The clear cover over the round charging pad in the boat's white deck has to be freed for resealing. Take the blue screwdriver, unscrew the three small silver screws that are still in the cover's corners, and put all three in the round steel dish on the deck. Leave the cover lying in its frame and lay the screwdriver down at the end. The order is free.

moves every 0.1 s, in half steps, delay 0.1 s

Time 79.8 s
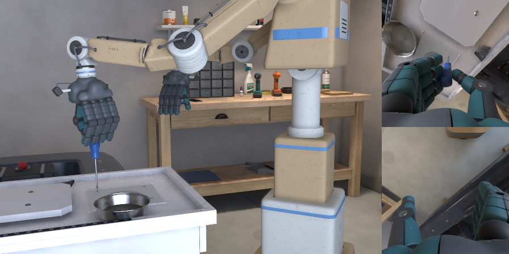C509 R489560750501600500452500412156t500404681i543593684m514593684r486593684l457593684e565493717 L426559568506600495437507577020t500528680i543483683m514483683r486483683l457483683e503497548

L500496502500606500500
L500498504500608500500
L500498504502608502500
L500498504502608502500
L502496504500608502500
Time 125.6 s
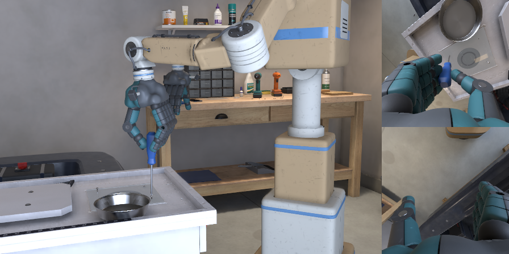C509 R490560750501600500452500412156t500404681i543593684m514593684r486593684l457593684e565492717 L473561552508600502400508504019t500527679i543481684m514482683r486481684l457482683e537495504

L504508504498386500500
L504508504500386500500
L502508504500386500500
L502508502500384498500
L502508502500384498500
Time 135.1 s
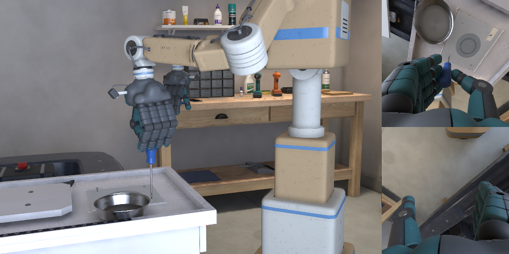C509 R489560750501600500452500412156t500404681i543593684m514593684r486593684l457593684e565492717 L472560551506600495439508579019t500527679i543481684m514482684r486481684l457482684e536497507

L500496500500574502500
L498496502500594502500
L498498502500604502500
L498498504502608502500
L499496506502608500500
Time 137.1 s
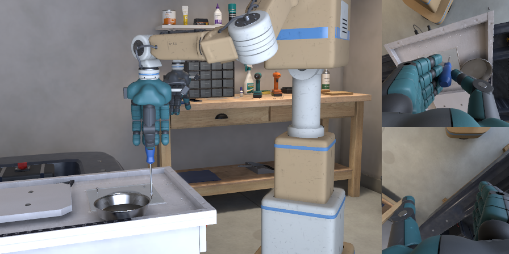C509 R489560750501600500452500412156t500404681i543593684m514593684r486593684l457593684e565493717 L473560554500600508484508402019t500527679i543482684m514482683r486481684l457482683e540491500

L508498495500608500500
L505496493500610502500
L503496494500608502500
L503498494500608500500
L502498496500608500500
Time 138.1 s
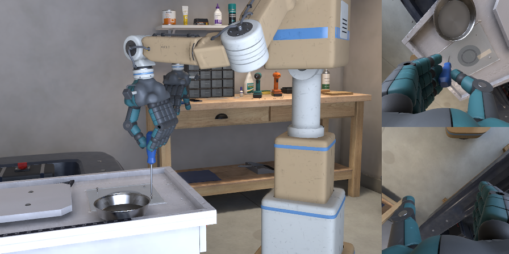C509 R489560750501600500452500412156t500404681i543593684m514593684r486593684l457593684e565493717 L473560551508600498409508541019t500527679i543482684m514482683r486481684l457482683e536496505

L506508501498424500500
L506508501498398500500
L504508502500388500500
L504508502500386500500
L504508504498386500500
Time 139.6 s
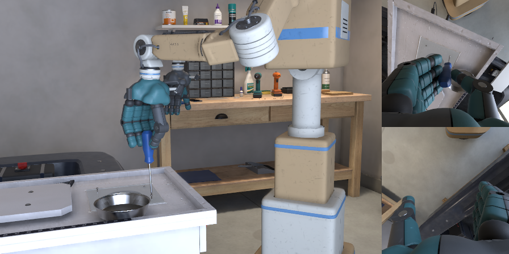C509 R489560750501600500452500412156t500404681i543593684m514593684r486593684l457593684e565492717 L470560554493600504570508429019t500527679i543481684m514481684r486481684l457481684e541493501

L502508496500386500500
L501508494502384500500
L503508494502384500500
L505508493502386498500
L505508493500386498500
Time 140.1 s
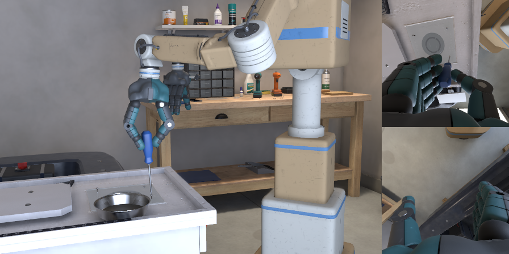C509 R489560750501600500452500412156t500404681i543593684m514593684r486593684l457593684e565492717 L470560553492600496596508526019t500527679i543481684m514482684r486481684l457482684e540496504

L505508493500386500500
L508508495500386500500
L510508495502384500500
L510508495502384500500
L510508497500386500500
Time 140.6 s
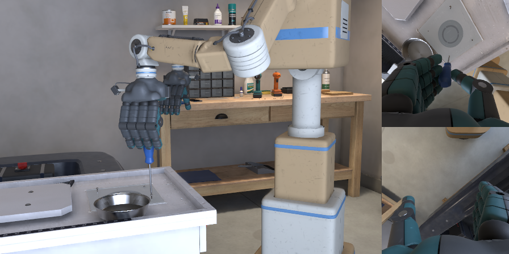C509 R489560750501600500452500412156t500404681i543593684m514593684r486593684l457593684e565492717 L470560551500600492526508596019t500527679i543481684m514482683r486481684l457482683e537498507

L510508499500388500500
L510508499500404500500
L508508499500426502500
L506508499500456502500
hold
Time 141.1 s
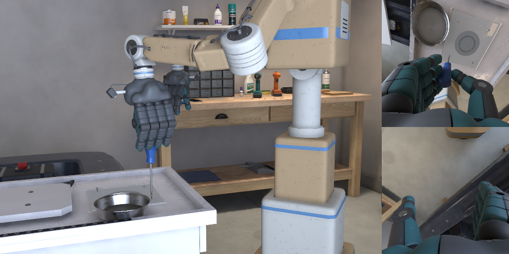C509 R489560750501600500452500412156t500404681i543593684m514593684r486593684l457593684e565492717 L472560551506600495439508579019t500527679i543481684m514482683r486481684l457482683e536497507

hold
L502502498500518500500
L500496498500546500500
L500496500500574502500
L498496502500594502500
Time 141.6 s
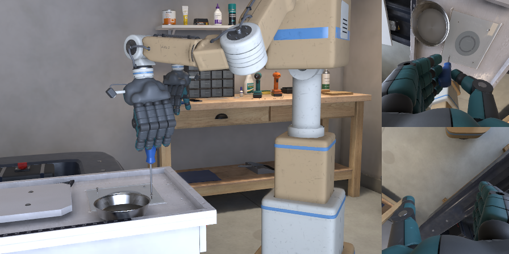C509 R489560750501600500452500412156t500404681i543593684m514593684r486593684l457593684e565492717 L471559550505600494459508591019t500527679i543482684m514482684r486481684l457482683e536497507

L498496504502604502500
L498496504502608502500
L500496504500608502500
L499498506500608502500
L501498506502608502500
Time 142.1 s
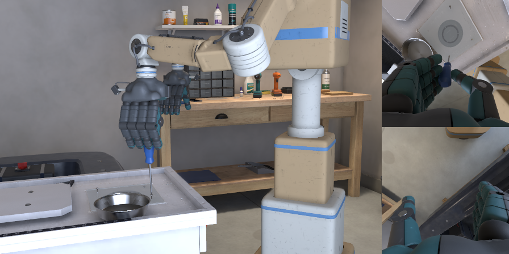C509 R489560750501600500452500412156t500404681i543593684m514593684r486593684l457593684e565493717 L470559551497600492555508583019t500527679i543482684m514482684r486481684l457482683e539498506

L503496506502608500500
L503496506500608500500
L505498508502608502500
L507496507502608500500
L506496503500608500500
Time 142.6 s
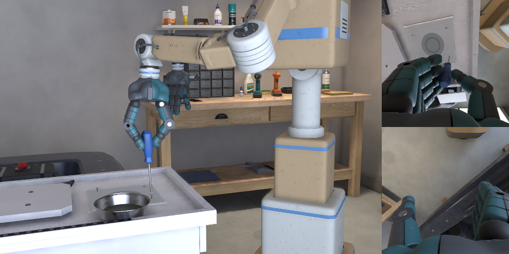C509 R489560750501600500452500412156t500404681i543593684m514593684r486593684l457593684e565493717 L470559553492600499600508494019t500527679i543482684m514482683r486481684l457482683e541494502

L508498503500608500500
L508496503502608500500
L510496501502608500500
L510496499500608500500
L510496499500608500500
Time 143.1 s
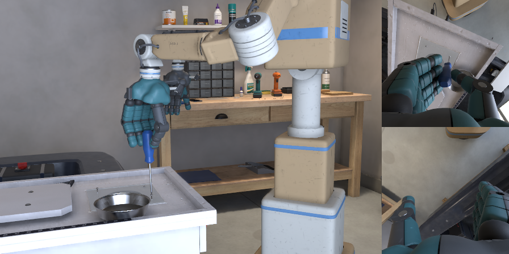C509 R489560750501600500452500412156t500404681i543593684m514593684r486593684l457593684e565493717 L472559554495600506545508411019t500527679i543482684m514482683r486481684l457482683e541491500

L508496497500608500500
L508496495500608500500
L508496495500610500500
L508496495500608500500
L506496495500608502500
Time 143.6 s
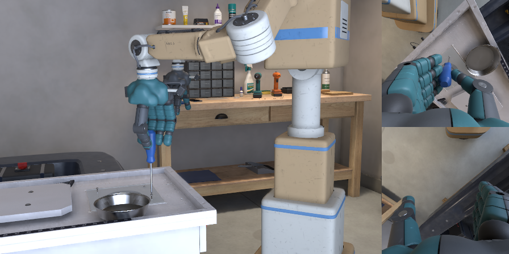C509 R489560750501600500452500412156t500404681i543593684m514593684r486593684l457593684e565493717 L473559553503600507445508417019t500527679i543482684m514482683r486481684l457482683e539491501

L504496496500608502500
L503498494500608500500
L501498494500608500500
L499496494500604502500
L500496496500588502500
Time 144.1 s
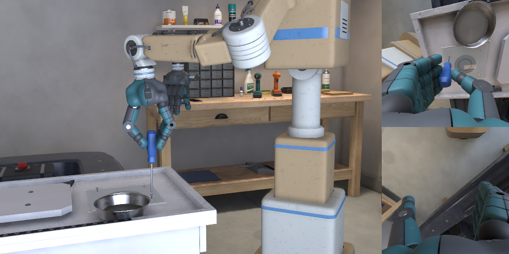C509 R489560750501600500452500412156t500404681i543593684m514593684r486593684l457593684e565493717 L473559551508600502400508505019t500527679i543482684m514482683r486481684l457482683e537494504

L502498498500564500500
L502502500498514500500
L504508502498464500500
L506508503500424500500
L506506501500400500500
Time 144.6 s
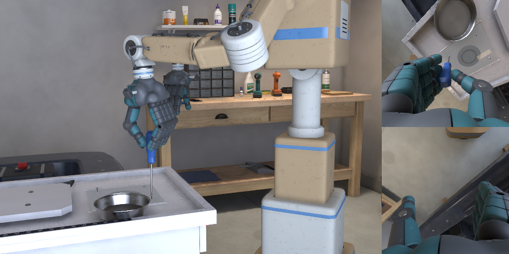C509 R489560750501600500452500412156t500404681i543593684m514593684r486593684l457593684e565493717 L473560552508600500403508522019t500527679i543482684m514482683r486481684l457482683e537495505

L504508502498390500500
L504508504498386500500
L504506504500386500500
L502506504500386500500
L502506502500384498500
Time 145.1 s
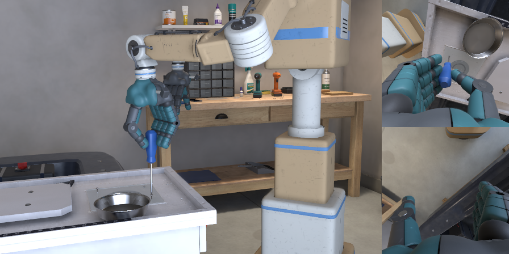C509 R489560750501600500452500412156t500404681i543593684m514593684r486593684l457593684e565492717 L473560553504600507429507430019t500527679i543481684m514482684r486481684l457482684e539492501

L500506502500386498500
L500506502500386498500
L500508502500384500500
L500508500500384500500
L500506498500386498500
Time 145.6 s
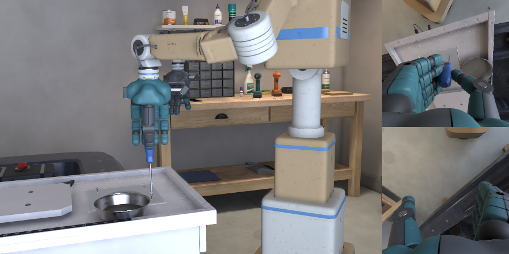C509 R489560750501600500452500412156t500404681i543593684m514593684r486593684l457593684e565492717 L472560554497600507516507402019t500527679i543481684m514481684r486481684l457481684e541491500

L498506496502386498500
L498508496502386500500
L502508496500386500500
L502508496500384498500
L501508494502384498500
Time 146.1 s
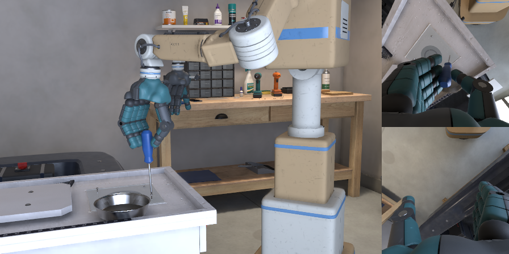C509 R489560750501600500452500412156t500404681i543593684m514593684r486593684l457593684e565492717 L470559554492600500596508474019t500527679i543481684m514481684r486481684l457481684e540495503

L503508492502386500500
L505508493500386500500
L505508493500386500500
L507508493500386500500
L507508493502384500500
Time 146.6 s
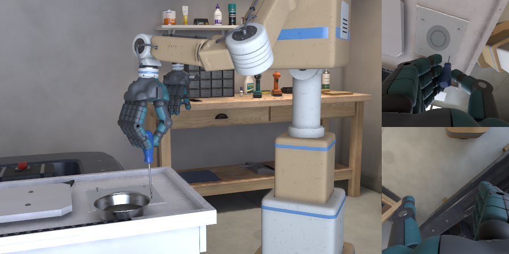C509 R489560750501600500452500412156t500404681i543593684m514593684r486593684l457593684e565492717 L470559552495600493571508570019t500527679i543481684m514481684r486481684l457481684e538498506

L510508495502384500500
L510508495500386500500
L510508497500386500500
L510508499500388500500
L510508499500404500500
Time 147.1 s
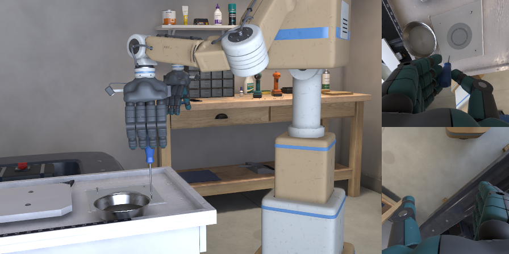C509 R489560750501600500452500412156t500404681i543593684m514593684r486593684l457593684e565492717 L471559551504600493475508597019t500527679i543481684m514481684r486481684l457482684e536498507

L508508499500426502500
L506508499500456502500
hold
hold
L502502498500518500500
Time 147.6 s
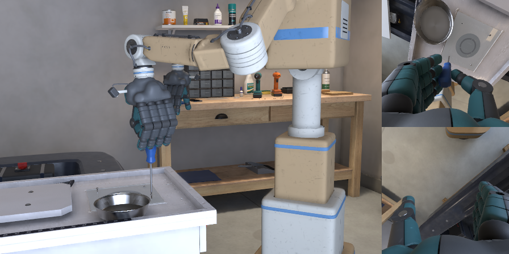C509 R489560750501600500452500412156t500404681i543593684m514593684r486593684l457593684e565492717 L472559551506600495437508578019t500527679i543481684m514482684r486481684l457482684e536497507

L502498498502544500500
L500496500502572502500
L498496502500596502500
L498498504500606502500
L498496504502608502500
